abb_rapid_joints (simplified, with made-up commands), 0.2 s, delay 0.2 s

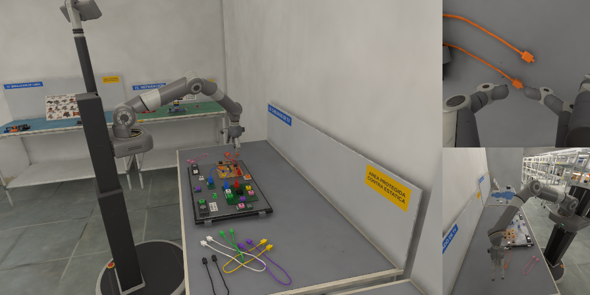R joints 14 66 30 72 -47 57 -67, 738 49 48, 2 6 -100, 31 95 6, 25, tips 0 -25 157, 30 123 159, 0 23 160, -30 123 158. Torso joints 881. Base. Camera -148 -1444 739, 43 83 -36, 87 -48 -6
MoveAbsJ [14.3,65.7,29.7,71.8,-47.4,57.2,-66.5], v10, fine, tool0;
g_MoveTo 24.9;
Set_thumb [0.0,-25.1,157.4];
Set_index [30.3,122.7,158.8];
Set_middle [0.0,23.1,159.8];
Set_ring [-30.3,123.5,158.1];
Set_torso [881.0];
Set_base [0.0,0.0,0.0];

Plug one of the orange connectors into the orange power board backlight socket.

MoveAbsJ [10.8,62.3,23.7,73.7,-40.5,53.8,-35.4], v150, fine, tool0;
Set_thumb [0.0,-25.8,157.5];
Set_index [30.3,126.0,155.6];
Set_middle [0.0,23.2,159.8];
Set_ring [-30.3,125.4,156.7];
